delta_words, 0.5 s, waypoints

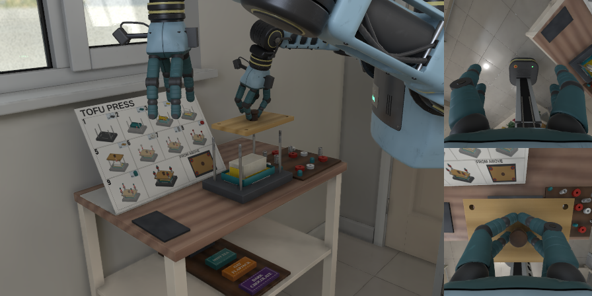R 68 266 1155, -21 95 21, 71 0 70, 0, tips 19 -7 130, 19 7 130, -19 19 131, -19 -18 131. L -89 142 704, 0 100 0, 10 0 99, 112, tips 19 66 131, 19 -66 131, -19 -66 131, -19 66 131. Base. Camera 489, -1 31 95, 100 3 0

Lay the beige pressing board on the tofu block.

R left 1 down 14 near 19 tipaway 0t500502499i500497498m500493498r500507498 L right 0 B500500500
